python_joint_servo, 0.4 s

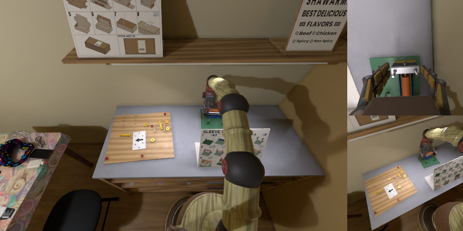R joints -8 53 16 49 0 60 -90, 816 108 106, 0 0 -100, 99 13 0, 94. Torso joints 268. Base. Camera 55 210 932, 60 14 -79, 22 -98 0
arm.servo_j([-0.136, 0.926, 0.287, 0.863, -0.001, 1.055, -1.569])
arm.gripper.move(0.094)
torso.move(0.268)
base.move(0.000, 0.000, 0.000)

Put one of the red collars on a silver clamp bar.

arm.servo_j([-0.136, 0.866, 0.264, 0.879, 0.008, 1.124, -1.573])
arm.gripper.move(0.054)
